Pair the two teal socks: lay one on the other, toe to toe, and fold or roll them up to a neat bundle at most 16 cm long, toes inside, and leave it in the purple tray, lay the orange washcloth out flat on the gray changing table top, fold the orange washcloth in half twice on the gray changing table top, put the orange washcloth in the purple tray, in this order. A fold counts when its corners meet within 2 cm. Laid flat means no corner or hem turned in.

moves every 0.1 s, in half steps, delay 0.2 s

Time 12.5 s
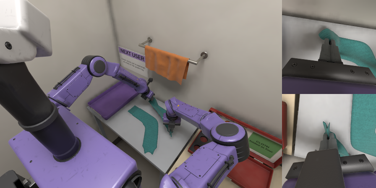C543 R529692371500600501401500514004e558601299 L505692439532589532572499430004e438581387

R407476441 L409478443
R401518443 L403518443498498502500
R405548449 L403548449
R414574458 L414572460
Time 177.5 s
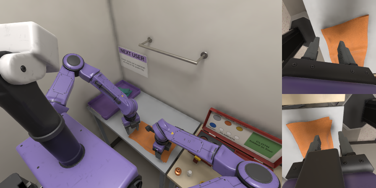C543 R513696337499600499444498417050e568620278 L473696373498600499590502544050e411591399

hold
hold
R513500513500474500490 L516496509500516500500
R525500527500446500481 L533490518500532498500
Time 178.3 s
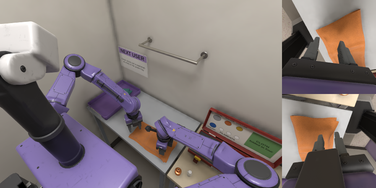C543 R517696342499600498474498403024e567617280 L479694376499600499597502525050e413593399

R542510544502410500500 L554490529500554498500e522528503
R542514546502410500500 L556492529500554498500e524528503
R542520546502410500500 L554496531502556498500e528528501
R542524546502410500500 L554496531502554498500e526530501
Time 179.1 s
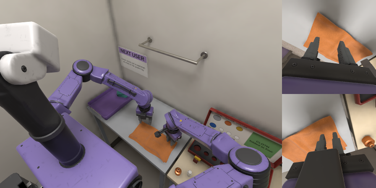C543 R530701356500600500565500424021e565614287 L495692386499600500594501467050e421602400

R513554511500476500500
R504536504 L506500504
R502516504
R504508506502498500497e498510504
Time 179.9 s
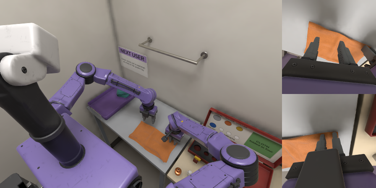C543 R534710360500600500580500440020e563619291 L499692388500600500590500456050e423603399

R506500508
hold
hold
hold
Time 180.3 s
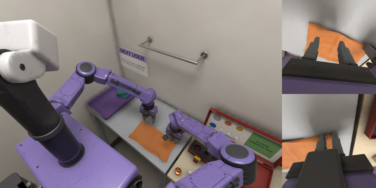C543 R535711362500600500580500440020e563619291 L499692388500600500589500455050e423603399

hold
R498494494
R493488488
R487492483
R485502479
R487512483
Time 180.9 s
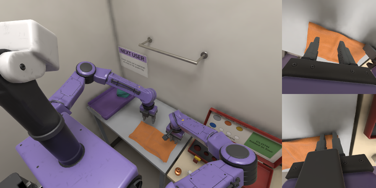C543 R535709361500600500580500439020e563618290 L499692388500600500589500455050e423603399

R492516490
R498512498
hold
R504502506
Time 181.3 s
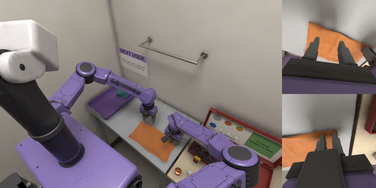C543 R533711358500600500580500440020e563619290 L499692388500600500589500455050e423603399

R506500508
R509500512
R509500512
R509502514
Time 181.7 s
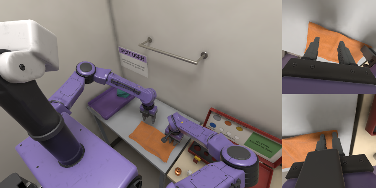C543 R533711359500600500580500439020e563619290 L499692388500600500589500455050e423603399

R509502512
R507500510
hold
hold
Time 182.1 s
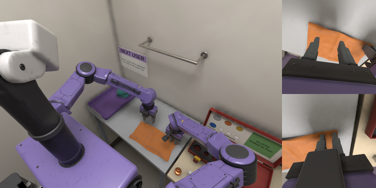C543 R535711361500600500580500440020e563619291 L499692388500600500589500455050e423603399

hold
hold
L480504459494508492487e470506510
L460510420487514485475e445508517
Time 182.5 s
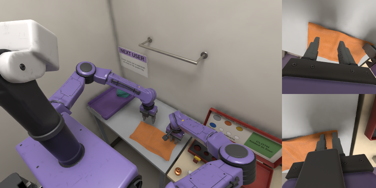C543 R535711362500600500580500440020e563619292 L499692388500600500589500455050e423603399

L444516385483522477500e427516522
L443518373481524473489
L463524368481524473500
L487530368481522473494
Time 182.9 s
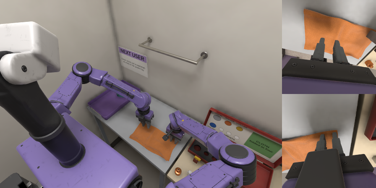C543 R535711362500600500580500440020e563620291 L492694374510599493584488447014e414605402

L520536375481520475500e520546501
L542542386483516477494e542554496
L557546399485514481500e558562491
L560552417489510483500
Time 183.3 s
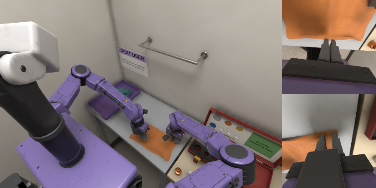C543 R535711362500600500580500439020e563620291 L494700353523595480574470440000e415611403

L555556441491508488500
L546556466496504492500
L531546484
L518532495
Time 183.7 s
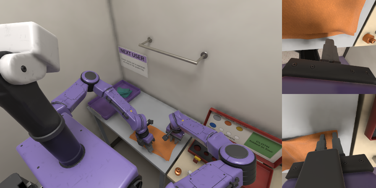C543 R535711362500600500580500439020e563620291 L502709343527593475569463438000e424619400

R502502500
R502500502 L502508500
R506500504
R508500508
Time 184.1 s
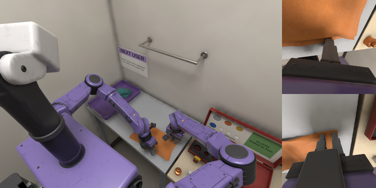C543 R535711362500600500580500440020e563620291 L503711343528593475569462438000e426622399

R508502508
R508502508
R508500508
R510500509
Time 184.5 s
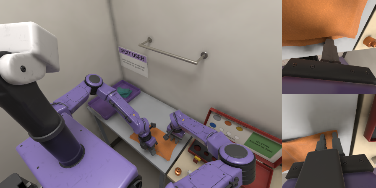C543 R536711363500600500580500439020e562620292 L503711343528593475569462438000e426622399

hold
hold
hold
hold
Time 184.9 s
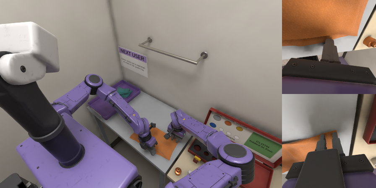C543 R537711364500600500580500439020e562620292 L503711343528593475569462438000e426622399

R502500502
R504500506
R506502508
R506498508 L500502500
R504484504 L492486504500500502500
R500464500502500498509 L483466515502500504513e478480509
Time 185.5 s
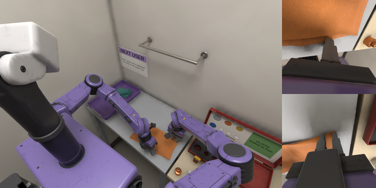C543 R538711365500600500580500439020e562620293 L503711343528593475569462438000e426622399

R491448488504498498500 L464446546506498508500
R481438477506498496512 L446438579511496513523
R474436467506498496500 L435438605515496519500e429432520
R468438462508498494507 L436440621517496523511e427436516
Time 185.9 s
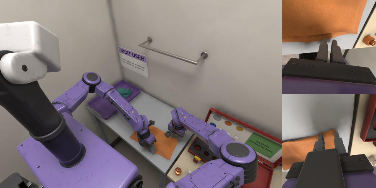C543 R537705364501600502580500440036e563616290 L499705348526594478571466438025e421617401

R454444454510496492500 L461446630519494525500e452444506
R435450447513496489504 L493454637519492527509e492454496
R415460442517496487500 L533464636521490527500e533466488
R401470445519494487503 L565474627519490525505e573480478
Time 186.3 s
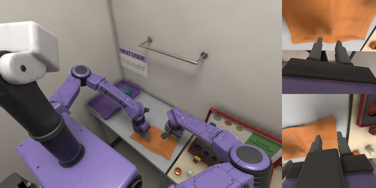C543 R529695356506599508581500442047e565610285 L492695370513598489577483438045e413608403

R388480468519494487500 L585482592517488523500e597490469
R380488500519494487500 L593486551515488517500e610496460
R380494538517496489500 L586492498511488511500e604496457
R391498564516496491500 L574496458506490506500e584498460
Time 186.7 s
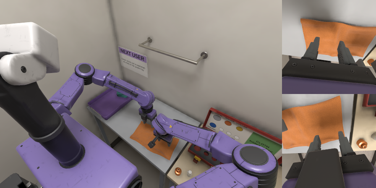C543 R512691352513597519583500444050e564607287 L504693384502600498581497442050e425605399

R423500556 L550498453504492502500e560500469
R456500536
L511500485
hold
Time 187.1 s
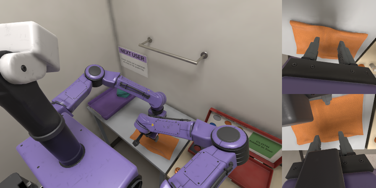C543 R501691359516596524583500445050e556608301 L512692379500600500584500445050e436605394

hold
hold
R500532500 L500530502
R502562500500502500500 L502560502500502500500
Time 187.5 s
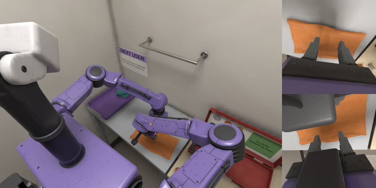C543 R500691360516596525583500445050e556608302 L512692378500600500584500446050e436605393

R502590500 L502588502
R502594500 L504594504500504500500e518562495
R500586500e489554515 L502586504e514558495
R498570498e491546510 L502570502
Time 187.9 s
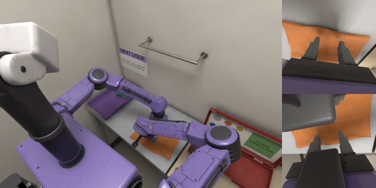C543 R500702360516596524583500444050e554614304 L513703378500600500583500445050e439611393

R500548498e492536506 L500546500
R500528498500500498497 L500526498500500500497
R502512498 L502512498500500500506
R504510498500500500490 L502508498500500500490
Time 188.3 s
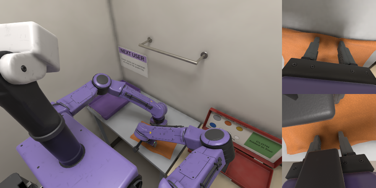C543 R500711360517595525583500444047e553619305 L513712378500600500583500444046e440617392

R506510498500500500490 L504508498500500500490
R508510496500500500490 L504508498500500500490
R508510496498500500490 L504508498498500500490
R508510496498500500490 L506508498498500502490
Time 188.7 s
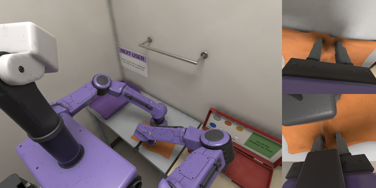C543 R500711359517595525583500444027e553619305 L513712378500600500583500444027e441617392

R508510496498500500490 L506508498498500502490
R508510496498500500491 L506508498500500502491
R510510495498500500491 L506508498500500500491
R508508496498502500495 L506504498500500500495
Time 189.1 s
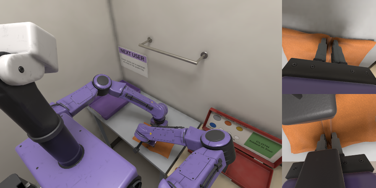C543 R501711359517595525583500444009e554619305 L514712378500600500583500444011e441618391

R508492496 L504488498500500500495
R506476498 L504472500
R504472498500500500500 L504470500
L502476500
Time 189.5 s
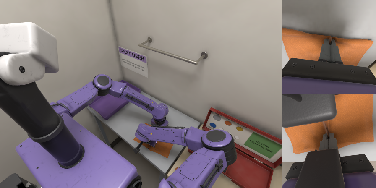C543 R502709359517596524583500444005e555618304 L515710377500600500583500444004e442617391

R498488498 L498488498500500500490
hold
L500500502
hold
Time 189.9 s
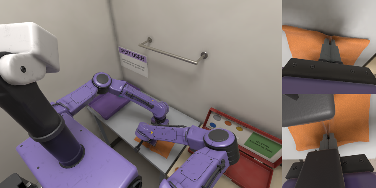C543 R502707358517595525583500444005e555616303 L514707377500600500583500444004e441615391

R504496498 L506496498
R525472483498500498500 L525472483498500496500
R550446467496500494500 L550444467496500492500
R572422454493502490500e541438434 L572420456493500490500
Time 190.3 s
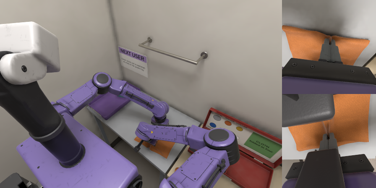C543 R504705358517595524583499444005e555615303 L516706376501600499583499444003e442614391

R578412450491502488500 L580408450491502488500e531476474
R572402456489502485500 L572398454489502487500e517474483
R556398465485502483500 L558394465487502483500e500472496
R531402484483500479500 L531400482485500479500
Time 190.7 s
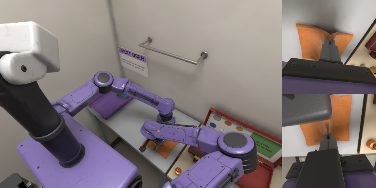C543 R515691350523595521582492444005e561606292 L528692369507600495582492444003e446610387

R504418500483500477500 L504420502485500477500
R469460524485500479500 L469462524487500481500
R438502543489500485500 L438504545489500485500
R413532561493500490500 L415530560e401516557
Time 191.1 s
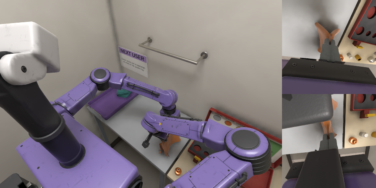C543 R516680350534593513581478445005e558595293 L528680369518598488580479445003e440606391

R399540569496500494500 L399540571496500494500e395518553
R390540574 L392540574e388522548
R386540576 L388542574
R388550574 L390550572
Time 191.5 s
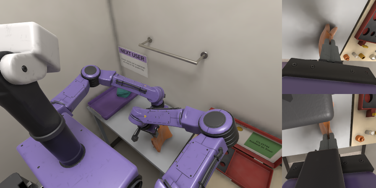C543 R501686361538592509579473445005e545598311 L513686380522597486580474445003e424608400

R393562572 L395562569
R403576565 L407578565
R417586556 L419588556e430546512
R432590544 L434590543
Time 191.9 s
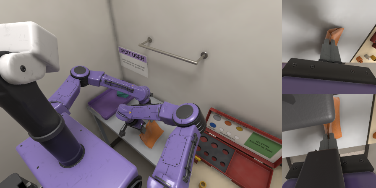C543 R485696372538592509579473445005e528606323 L497696391521597486580474445003e409612404

R448586535502500502511 L448584535500500500513
R465560524 L465558522
R481530515502500500527 L479530513500500500521
R490506508 L490504507
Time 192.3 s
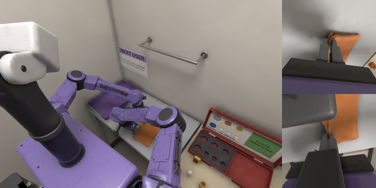C543 R477707377538592509579473445016e517617328 L490707396521597485580474445016e402619405

R492492504502498502504 L492490504500500500504
R486472509504500504500 L488472509502500504500
R484454509504500508500 L481456513504500506500
R507440484503504514500e555472483 L482454509504500508500
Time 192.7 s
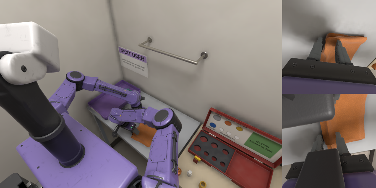C543 R475706378537592511580475445036e515618329 L488706397521597486580475445036e400618405

R540434452499506520504 L486460501504500506503
R568432424495510524500 L492470490502500506500
R584436412493512524500 L495476484504500506500
R587446405493512526500 L493482476504500508500
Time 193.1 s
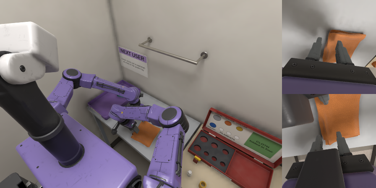C543 R479697374529595510580482443040e527612325 L485700398518598488580478445039e398614405

R587458401491512526504 L488486469505500510507
R589474397491512526500 L484490461507500512500e508488500
R591488395489512527500 L484494453509500512504e514484499
R593498395491514528500e607516358 L483496449509500514500e518484499
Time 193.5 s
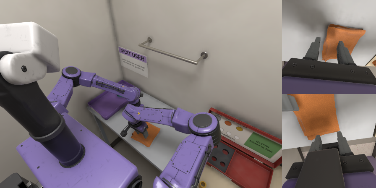C543 R492690359516599506578491439044e549608310 L484698393514599490581483444046e399611404

R587504401491512526500e591518357 L481498449509500514500
R562504427493510520500e561518391 L486500461507500512500
R536504456495506510503
hold
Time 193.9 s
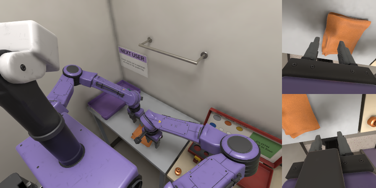C543 R507689343501600501575500434044e564610289 L481697385506600495582492444050e402608404

hold
hold
R502500500500500500503
R502500498500500500503
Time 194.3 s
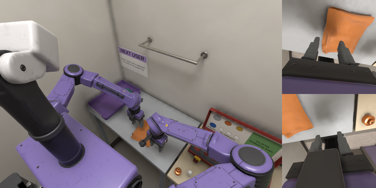C543 R507690342500600500574500433047e565611286 L481697385506600496582493444050e403608404

hold
hold
hold
L500534502500502500500
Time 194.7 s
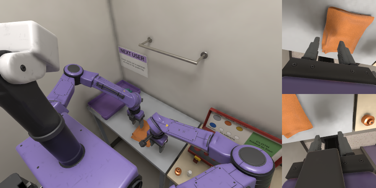C543 R507690342500600500574500433047e565611285 L481697385505600496582493444050e403608404

R500500500 L502566504
L502588504500504500500
L502582504500502498497
L502558504
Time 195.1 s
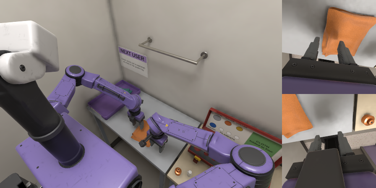C543 R507690341500600500574500433047e565611285 L481705385505600496582493443050e406611404

L502532502502500498488
L502514500
L504506496500500500490
L506506496e504510500
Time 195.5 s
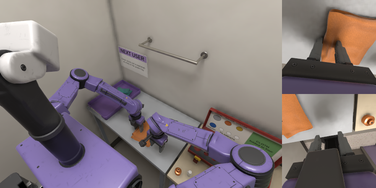C543 R507690341500600500574500433047e565611286 L482712385506600496581493442025e408615404

L508506496500500500490
L508506494500500500490
L506508494500500502492
L508508494500500502493
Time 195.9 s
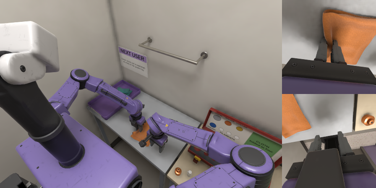C543 R507690341500600500574500433047e565611286 L483712385506600496581492442015e408615404

L506506494500500502495
L506490496500500500495
L504474496
L502470498
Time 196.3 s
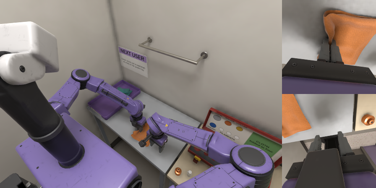C543 R507690341500600500574500433047e565611286 L484711384506600496581493442007e410615404

hold
hold
hold
hold
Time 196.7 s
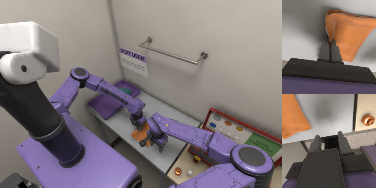C543 R507690342500600500574500433047e565611285 L484708384506600496581493442007e409613404

hold
hold
hold
L496458506502492504500e496476498
L493416514504484508500e488450497
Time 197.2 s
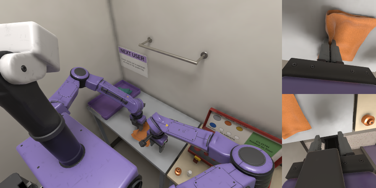C543 R507690342500600500574500433047e565611285 L484708384506600496581493442007e409613404

L485378527507472512500e478426493
L478364539505462512500e464422492
L467364558503450510500
L458368576502440506500
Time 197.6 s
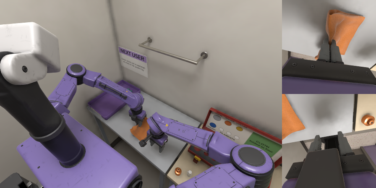C543 R508690342500600500574500433047e565611285 L482690388502600499589498455007e406604403

L447378595500432502500
L439392607500428500500
L434418622500428496500e413480484
L429448634502430494500e417500488
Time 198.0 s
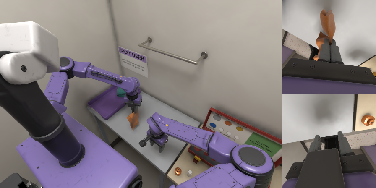C543 R507690342500600500574500433047e565611285 L474672402501600500599499488006e394594401

L423474642504432492500e423516490
L421490648506434492500e433520491
L419500648505436490500
L421502648505438490500
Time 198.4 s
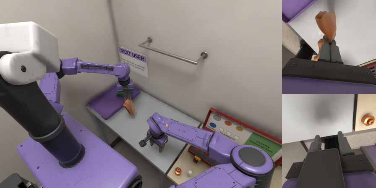C543 R507690342500600500574500433047e565611285 L464667421504600502598495520006e382595399

L421502648505438490500
L421502648507438490500
L419506646507438490500e482522499
L421516636509442488500
